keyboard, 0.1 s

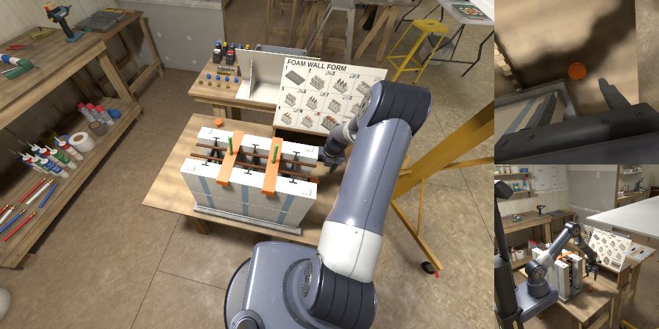R 340 746 485, 0 100 0, 97 0 -23, 75. Base. Head 13 56. Camera 908, 0 83 56, 100 0 0

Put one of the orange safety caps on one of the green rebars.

> f14
